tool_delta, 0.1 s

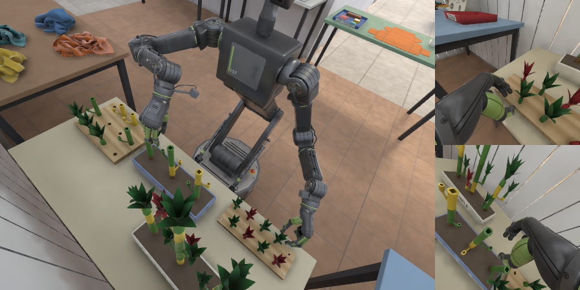R -131 600 483, -1 100 -1, -39 -1 -92, 38, tips 15 20 125, 24 73 125, 6 73 125, -10 40 66, -22 39 60. L 382 839 222, -60 77 -22, -33 1 94, 28, tips 15 -25 125, 24 -68 125, 6 -68 125, -10 -41 66, -21 -39 60. Base. Camera 872, 10 79 61, 99 -13 0

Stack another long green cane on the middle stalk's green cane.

R442482512500500518501t500500500i500501500m500500500r500499500l501500500 L500500500500500500501t500500500i500500500r500500500l500500500 B500500500
